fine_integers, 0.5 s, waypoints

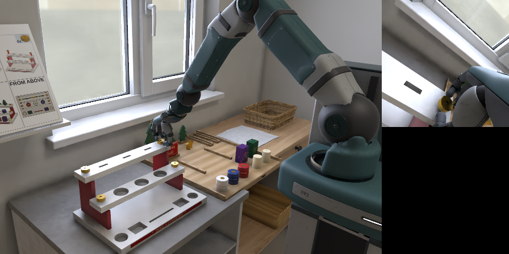R 25 -605 966, 4 -1 -100, -14 -99 1, 19, tips 17 23 107, 17 71 108, 6 44 74. Base. Camera 763 197 1439, -70 -63 -35, -68 73 3
2524,-60529,96645,31244,-2177,627,1897,1673,2332,10657,1698,7088,10750,643,4370,7392,0,0,0

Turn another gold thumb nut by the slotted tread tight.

2186,-60743,96728,30854,2955,-3155,1906,1688,2333,10657,1680,7021,10710,644,4375,7401,19,0,0
